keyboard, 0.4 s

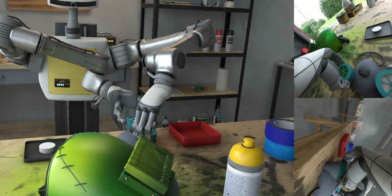R -25 369 983, 29 42 -86, 95 0 32, 54, tips 13 15 134, 25 85 135, 6 85 135, -11 79 131. L 17 358 862, 0 100 1, 48 -1 88, 52, tips 13 -17 134, 26 -84 135, 7 -85 135, -11 -79 131. Camera 433, 1 28 96, 100 -5 0

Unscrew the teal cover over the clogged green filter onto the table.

R> x15 L> q40 x15 thumb 1 -5 -2 index 0 2 0
